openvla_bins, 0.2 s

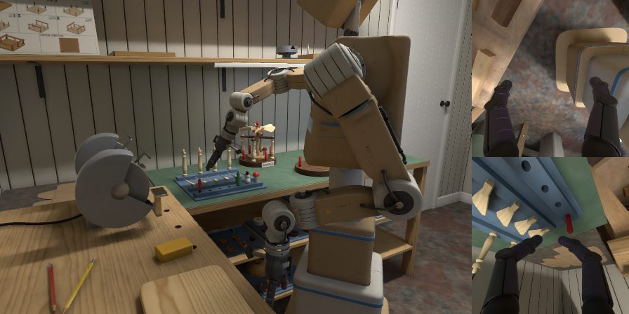R -107 40 1326, -47 82 34, -26 24 -94, 26, tips 0 -21 146, 0 21 146. L 104 373 810, 2 97 24, 40 -23 89, 126, tips 0 75 146, 0 -74 147. Base. Camera 1263, -1 -97 -24

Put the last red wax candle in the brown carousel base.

120 139 109 128 122 128 52 128 128 128 128 128 128 128 128 128 128 128 128 255 128 128 128 128 128 128 128 128 128
